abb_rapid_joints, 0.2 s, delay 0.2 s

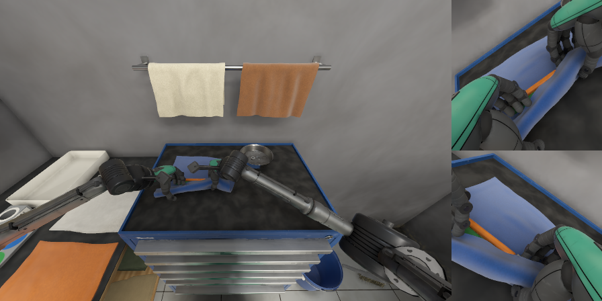R joints 46 21 -60 103 23 -73 58, 485 51 127, 1 21 -98, 98 18 5, 34, tips 15 22 124, 21 71 125, 4 71 125, -12 65 121, -28 67 110. L joints 25 64 -37 127 45 -57 47, 436 169 143, 2 -21 -98, -98 19 -6, 50, tips 15 -14 124, 22 -79 125, 3 -79 125, -13 -79 122, -28 -82 109. Torso joints 359. Base. Head 0 36. Camera 100 0 578, 79 0 -61, 0 -100 0
T_ROB_R: MoveAbsJ [45.8,21.3,-60.1,103.3,23.2,-73.5,57.9], vmax, fine, tool0;
T_ROB_R: g_MoveTo 33.7;
T_ROB_R: Set_thumb [15.5,22.4,124.0];
T_ROB_R: Set_index [20.8,71.2,125.3];
T_ROB_R: Set_middle [4.4,70.9,124.8];
T_ROB_R: Set_ring [-12.1,64.9,121.1];
T_ROB_R: Set_little [-27.8,66.6,109.5];
T_ROB_L: MoveAbsJ [24.8,63.6,-37.2,126.7,45.0,-57.4,46.5], vmax, fine, tool0;
T_ROB_L: g_MoveTo 50.0;
T_ROB_L: Set_thumb [15.3,-14.3,124.2];
T_ROB_L: Set_index [21.6,-79.2,125.2];
T_ROB_L: Set_middle [3.4,-79.3,125.2];
T_ROB_L: Set_ring [-12.8,-79.5,121.5];
T_ROB_L: Set_little [-27.7,-81.5,109.3];
Set_torso [358.9];
Set_base [0.0,0.0,0.0];
Set_head [-0.1,36.1];

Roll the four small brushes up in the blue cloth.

T_ROB_R: g_MoveTo 31.6;
T_ROB_R: Set_thumb [15.2,23.2,124.2];
T_ROB_R: Set_index [20.8,70.2,125.9];
T_ROB_R: Set_middle [4.4,70.8,124.7];
T_ROB_R: Set_ring [-12.1,64.8,121.1];
T_ROB_R: Set_little [-27.6,67.1,109.5];
T_ROB_L: MoveAbsJ [24.9,63.5,-37.3,126.6,45.1,-57.5,46.4], vmax, fine, tool0;
T_ROB_L: g_MoveTo 50.1;
T_ROB_L: Set_thumb [15.4,-14.6,124.2];
T_ROB_L: Set_index [20.7,-79.2,125.2];
T_ROB_L: Set_middle [4.3,-78.2,125.1];
T_ROB_L: Set_ring [-12.7,-79.7,121.6];
T_ROB_L: Set_little [-27.6,-81.7,109.2];
Set_base [0.2,0.0,0.0];
Set_head [-0.2,36.0];
